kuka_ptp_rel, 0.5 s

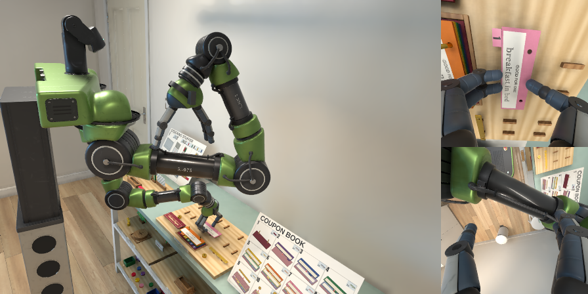R joints 29 78 129 20 115 -14, 233 -344 1450, 0 0 -100, 100 0 0, 126, tips 0 -75 146, 12 74 147, -12 74 147. L joints -28 9 92 -25 -69 -141, 541 23 834, 0 0 -100, 99 15 0, 34, tips 0 26 129, 12 -26 130, -12 -26 130. Torso joints 651. Base. Camera -65 -999 1707, 50 79 -35, 86 -51 6

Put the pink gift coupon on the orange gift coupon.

R: PTP_REL {A1 0.00, A2 0.04, A3 0.03, A4 -0.01, A5 -0.05, A6 -0.02}
L: PTP_REL {A1 -7.14, A2 -8.17, A3 14.86, A4 -3.19, A5 -8.59, A6 3.50}
L: GRIP(19.3)
